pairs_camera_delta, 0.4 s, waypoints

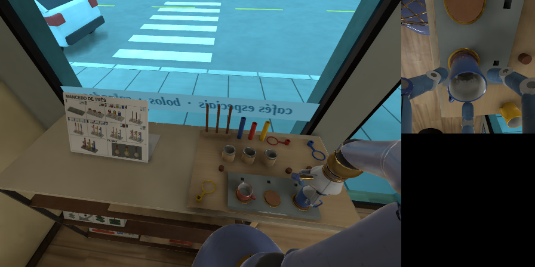R 388 207 598, 7 63 78, 57 -66 48, 61, tips 0 -39 147, 33 19 146, -33 19 147. Base. Camera 699, 0 -70 -71

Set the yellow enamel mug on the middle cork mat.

position x=+13 y=-41 z=-28 rotation rx=-0.1 ry=+0.0 rz=+0.0 grip=+5 thumb thumb_x=+0 thumb_y=-2 thumb_z=+0 index index_x=+3 index_y=+1 index_z=+0 middle middle_x=-2 middle_y=+2 middle_z=+0 | base forward=+0 left=+1 turn_left=+0.0
